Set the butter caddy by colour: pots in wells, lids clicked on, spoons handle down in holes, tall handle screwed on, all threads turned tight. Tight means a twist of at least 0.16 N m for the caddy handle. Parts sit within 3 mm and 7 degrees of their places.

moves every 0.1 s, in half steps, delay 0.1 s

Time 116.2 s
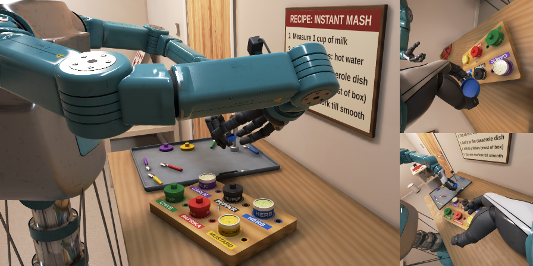C518 R513558423420547536556538574071t516504625i523591626m506589625e470528375 L514589512551586491529493596049t515484624i524419625m506420625e457525593

R501518586503514544500t500503500i500497500m500495500 L470458485493540474500
R497520586503514544500t500503500i500497500m500495500 L466462483490540475500
R495522585502514546500t500503500i500494500m500495500 L463468479490542475500
R492524583502514546500t500503500i500497500m500496500 L461474476488542476500e483508512
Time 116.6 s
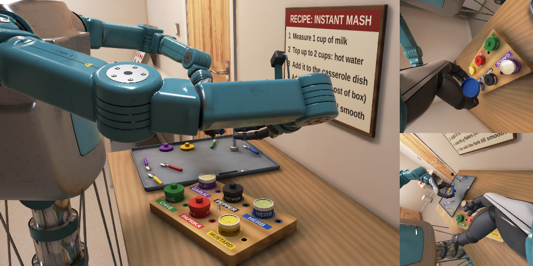C518 R513561442413518545548554569063t516507625i523587626m506583625e475535387 L507579508561574470554490584049t515484624i524419625m506420625e451526597

R487526583502514546500t500506500i500495500m500495500e505530538 L459480475487540478500
R484528581500514545500t500503500m500496500 L461486476486540479500
R480530580497514546500t500505500i500494500m500495500 L461492476486538479500
R476534578497514546500m500496500 L464502478485534481500
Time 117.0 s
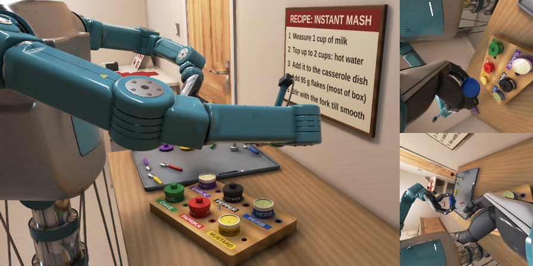C518 R511565460417489554534568566053t516512625i523581626m506577625e475542395 L498575501559560445574487566049t515484624i524420625m506420625e448529598

R475538577497514546500t500506500i500495500m500495500e483552529 L469506482485530486500
R474544574495514545500i500494500e478556529 L483506489490520493500
R472552569494514544500t500506500i500494500m500495500e474558529
R475564554494514544500i500494500e471554530
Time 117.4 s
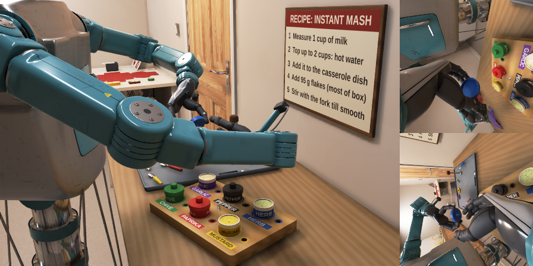C518 R506573477430464562515577562040t516518625i523574626m506572625e471553402 L493575498552550431584485553049t515484624i524420625m506420625e447534598

R477568542494514542500t500505500i500495500m500497500e473546531
R478540536496510530500t499505500
R475508532497504514500t500505499i500497499m500497499
R484496519t500502500i501500500m500499500 L498500499
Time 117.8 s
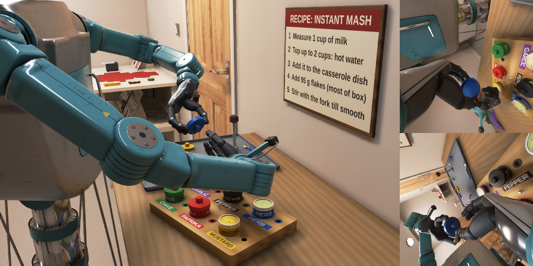C518 R502583486447450568499581559030t515524625i523568626m506568625e467560406 L493575498552550431584485553049t515484624i524420625m506420625e447534598

Rt500501500m500501500
Ri500501500 L500500500
Rm500501500
hold
hold
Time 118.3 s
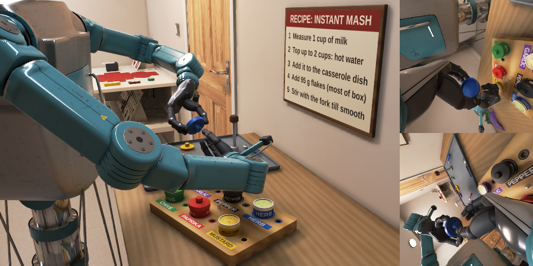C518 R500582488447450569499581558028t515525625i524568625m506569625e467561405 L493575498552550431584485553049t515484624i524420625m506420625e447534598

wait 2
R490490515
R479482528
R478482527
R484486519
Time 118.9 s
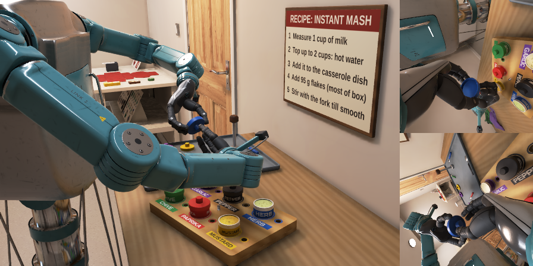C518 R497580492447450569499581558028t515525625i524568625m506569625e466561404 L493575498552550431584485553049t515484624i524420625m506420625e447534598

R493492510
hold
hold
Rt500506500i500495500m500495500
hold
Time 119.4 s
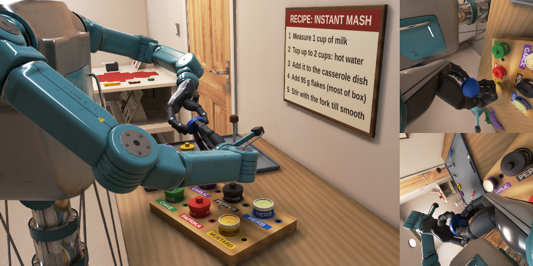C518 R496579493447450569499581558023t515528625i524566625m506566625e466561403 L493575498552550431584485553049t515484624i524420625m506420625e447534598

Rt500506500i500495500m500495500
Rt500505500i500495500m500495500
Rt500505500i500495500m500495500
Rt499500500i500495500m500495500
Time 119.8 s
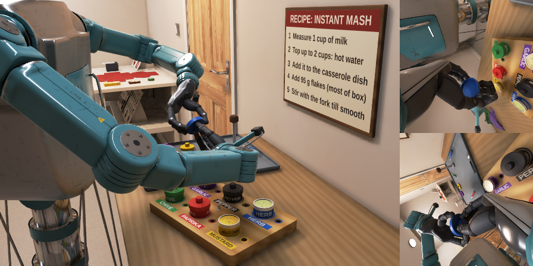C518 R496579493447450569499581558013t515533625i524560625m506561626e466561403 L493575498552550431584485553049t515484624i524420625m506420625e447534598

Rt500505498i500498499m500498499
Rt501515495i499495498m500494497
Rt502525490i498491496m499491495
Rt502526490i498489496m499489495
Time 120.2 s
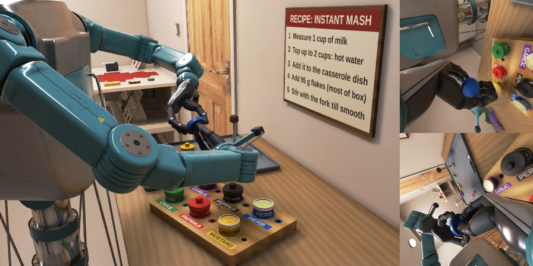C518 R496578493447450569499581558010t516535624i524559625m506560625e466561403 L493575498552550431584485553049t515484624i524419625m506420625e447534598

Rm499488494
Ri498489496
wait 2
Rt501516494i498493497m500491496 Lt500494500i500503500m500504500
Lt499500500i500501500m500501500
Lt500501500i500499500m500499500
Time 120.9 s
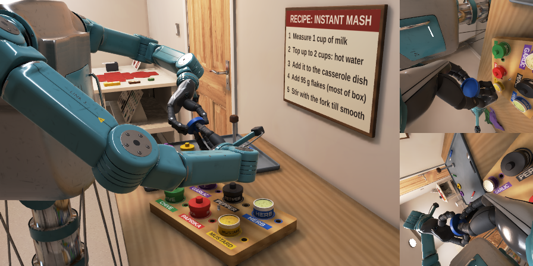C518 R496579493447450569499581558009t515535624i523559625m506560625e466561403 L493575498552550431584485553051t515485624i524419625m506420625e447534598

Lt500501500i500498500m500498500
Lt500501500i500498500m500498500
hold
Lt500505500i500496500m500496500
Lm500497500
Rt501518494 Li500498500
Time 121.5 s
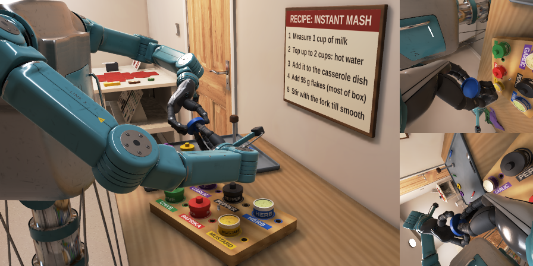C518 R496579493447450569499581558009t515535624i523559625m506560625e466561403 L493575498552550431584485553059t515489624i524415625m506416625e447534598

hold
Rt501519493i499492497 Lt500504500i500498500m500497500
Ri499491497m499490495
Rt502520492
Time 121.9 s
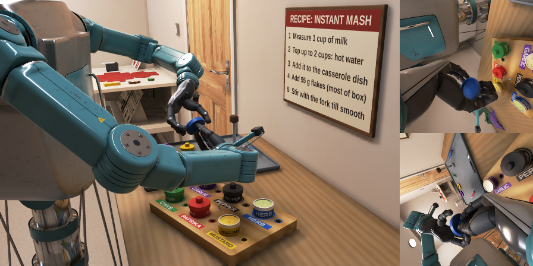C518 R496579493447450569499581558009t515535624i524559625m506560625e466561403 L493575498552550431584485553066t515494624i524413625m506413625e447534598

Lm500499500
L493492514502498501500
L477474540504496502500
R510494494500500487500 L473468571508488506500
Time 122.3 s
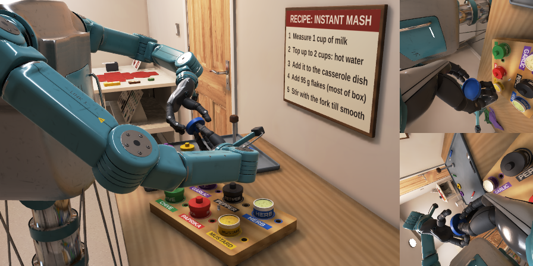C518 R496579493447450569499581558009t516536624i524559625m506560625e466561403 L490572504553552433583485555068t515495624i524412625m507412625e444531601

R527484482503498463500 L478476601515480514500
R543482472505498446500 L484490615519474521500t500499500m500501500
R549486469504498439500 L489498620520470523500t500495500i500502500m500502500
R550492467500496437500e525462495 L488504622519470525500t500498500
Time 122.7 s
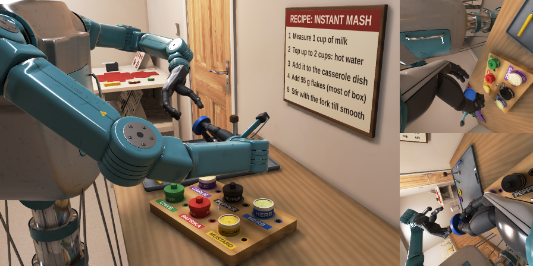C518 R503576488433469567525576560009t516536624i524559625m506560625e469556402 L488570525556565449574488566066t515493624i524412625m506413625e428522610

R550496467498496438500e524460492 L488508622519470525500t500495500i500505500m500505500
R550500467493498438500 L489514620517470524500t500496500i500505500m500505500
R548504466490498439500 L489518620516470526500t500496500i500505500m500505500
R547506465488496440500t501518493m500489495 L492522619513470527500t500496500i500505500m500505500
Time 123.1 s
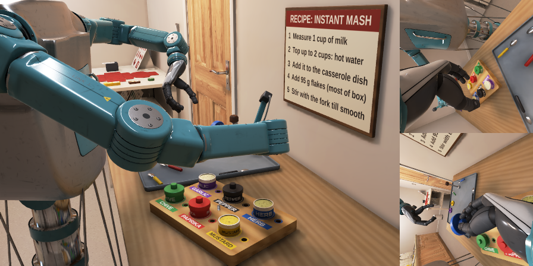C518 R513578481425506566555560558009t516536624i524559625m506560625e473549400 L485573552552580471560491580055t516488624i524418625m506418625e415517613

R545510469483498440500 L492528619512472529500t500496500i500505500m500504500
R542514470481498441500 L492536617512472529500t500496500i500505500m500505500
R539518471477498444500 L492544614511470528500t500496500
R536522473474498444500 L492552610510470530500t499496500i500504500m500504500
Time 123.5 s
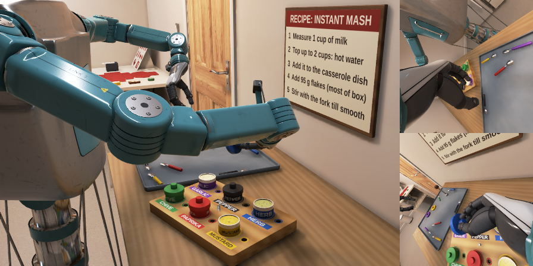C518 R524583473437551559578537551009t516536624i524559625m506560625e474544395 L483582581537592489540495591044t516483624i524424625m506424625e411516614

R532526476472498445500 L493560606507470530500t499496500m500503500
R529534479469496446500e499476475 L495574598505470530500t500496500i500504500m500504500
R527538482465496449500 L495588589505470530500t500499500i500501500m500501500
R521542486462498452500t501520493i498490497m500488495 L497598572505472530500t500495499i500503499m500503499e561538486
